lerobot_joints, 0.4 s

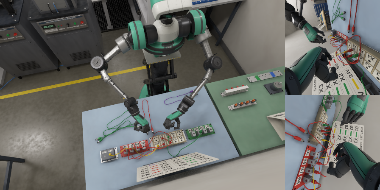R joints 45 70 -62 103 40 -25 -22, 567 -324 1007, 63 -37 -68, 51 86 0, 14, tips 17 27 107, 17 67 107, 6 43 74, -10 40 66, -21 39 59. L joints 61 16 -78 73 63 -19 -73, 605 -120 1016, 84 -22 -50, 26 97 1, 14, tips 17 -26 106, 17 -67 107, 6 -43 74, -10 -40 66, -21 -39 59. Torso joints 383. Base. Camera 826 -346 2021, -46 9 -88, 24 97 -3
{"right_j1.pos": 44.8, "right_j2.pos": 70.0, "right_j3.pos": -61.8, "right_j4.pos": 102.9, "right_j5.pos": 39.6, "right_j6.pos": -25.3, "right_j7.pos": -22.1, "right_grip.pos": 14, "right_thumb_x.pos": 17.3, "right_thumb_y.pos": 26.6, "right_thumb_z.pos": 106.6, "right_index_x.pos": 17.3, "right_index_y.pos": 67.3, "right_index_z.pos": 107.4, "right_middle_x.pos": 6.1, "right_middle_y.pos": 43.2, "right_middle_z.pos": 73.9, "right_ring_x.pos": -9.8, "right_ring_y.pos": 40.3, "right_ring_z.pos": 66.1, "right_little_x.pos": -21.1, "right_little_y.pos": 39.3, "right_little_z.pos": 59.3, "left_j1.pos": 61.2, "left_j2.pos": 16.1, "left_j3.pos": -77.6, "left_j4.pos": 73.2, "left_j5.pos": 63.0, "left_j6.pos": -18.5, "left_j7.pos": -72.9, "left_grip.pos": 15, "left_thumb_x.pos": 16.9, "left_thumb_y.pos": -26.2, "left_thumb_z.pos": 106.2, "left_index_x.pos": 17.2, "left_index_y.pos": -67.4, "left_index_z.pos": 107.3, "left_middle_x.pos": 6.4, "left_middle_y.pos": -43.5, "left_middle_z.pos": 73.8, "left_ring_x.pos": -9.6, "left_ring_y.pos": -40.1, "left_ring_z.pos": 65.6, "left_little_x.pos": -21.1, "left_little_y.pos": -39.2, "left_little_z.pos": 59.5, "t1.pos": 383.3, "forward.pos": 0.0, "left.pos": 0.0, "turn_left.pos": 0.0}

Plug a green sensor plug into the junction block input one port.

{"right_j1.pos": 44.9, "right_j2.pos": 70.3, "right_j3.pos": -62.2, "right_j4.pos": 102.2, "right_j5.pos": 40.9, "right_j6.pos": -24.0, "right_j7.pos": -23.1, "right_grip.pos": 15, "right_thumb_x.pos": 17.5, "right_thumb_y.pos": 26.0, "right_thumb_z.pos": 105.8, "right_index_x.pos": 17.3, "right_index_y.pos": 67.2, "right_index_z.pos": 107.3, "right_middle_x.pos": 6.1, "right_middle_y.pos": 43.2, "right_middle_z.pos": 73.8, "right_ring_x.pos": -9.8, "right_ring_y.pos": 40.3, "right_ring_z.pos": 65.9, "right_little_x.pos": -21.6, "right_little_y.pos": 39.4, "right_little_z.pos": 58.5, "left_j1.pos": 61.2, "left_j2.pos": 15.1, "left_j3.pos": -77.6, "left_j4.pos": 72.4, "left_j5.pos": 62.2, "left_j6.pos": -18.9, "left_j7.pos": -72.4, "left_grip.pos": 15, "left_thumb_x.pos": 17.2, "left_thumb_y.pos": -25.3, "left_thumb_z.pos": 106.4, "left_index_x.pos": 17.3, "left_index_y.pos": -67.4, "left_index_z.pos": 107.9, "left_middle_x.pos": 6.4, "left_middle_y.pos": -43.5, "left_middle_z.pos": 73.9, "left_ring_x.pos": -9.6, "left_ring_y.pos": -40.5, "left_ring_z.pos": 65.3, "left_little_x.pos": -21.3, "left_little_y.pos": -38.8, "left_little_z.pos": 58.7, "t1.pos": 383.3, "forward.pos": 0.4, "left.pos": -28.6, "turn_left.pos": -0.2}
